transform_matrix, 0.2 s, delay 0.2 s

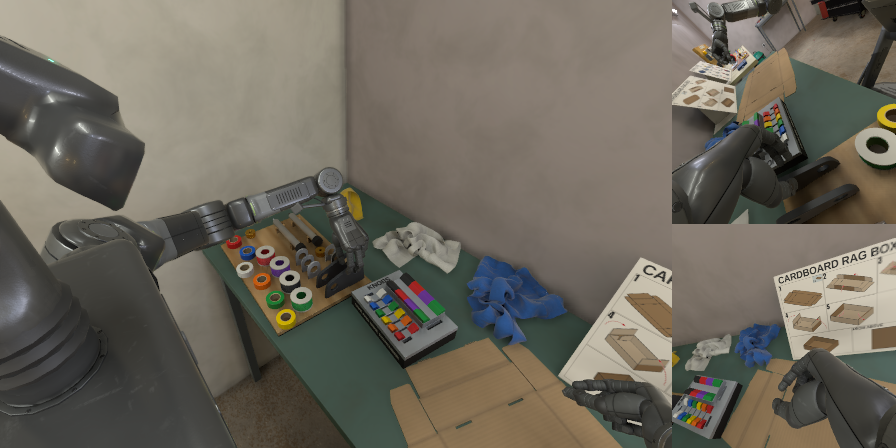R 520 -236 209, -5 78 -62, 96 -14 -26, 3, tips 15 33 124, 16 60 125, 6 44 74, -10 40 66, -21 39 60. L 491 291 104, -1 0 -100, 6 100 0, 24, tips 15 -28 124, 24 -66 125, 6 -66 125, -10 -40 66, -21 -39 60. Base. Camera 71 -235 741, 48 64 -60, 79 -61 -3
right matrix: 0.290 0.956 -0.050 0.520 0.605 -0.143 0.784 -0.236 0.742 -0.257 -0.619 0.209; gripper: 0.003; thumb: 0.015 0.033 0.124; index: 0.016 0.060 0.125; middle: 0.006 0.044 0.074; ring: -0.010 0.040 0.066; little: -0.021 0.039 0.060
left matrix: -0.998 0.064 -0.007 0.491 0.064 0.998 0.002 0.291 0.007 0.001 -1.000 0.104; gripper: 0.024; thumb: 0.015 -0.028 0.124; index: 0.024 -0.066 0.125; middle: 0.006 -0.066 0.125; ring: -0.010 -0.040 0.066; little: -0.021 -0.039 0.060
base: 0.000 0.000 0.000

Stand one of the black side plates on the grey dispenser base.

right matrix: 0.290 0.956 -0.050 0.520 0.605 -0.142 0.784 -0.236 0.742 -0.257 -0.619 0.209; little: -0.021 0.039 0.059
left matrix: -0.998 0.062 -0.006 0.492 0.062 0.998 0.002 0.291 0.006 0.001 -1.000 0.088; thumb: 0.015 -0.027 0.124; index: 0.024 -0.066 0.126; middle: 0.007 -0.066 0.125
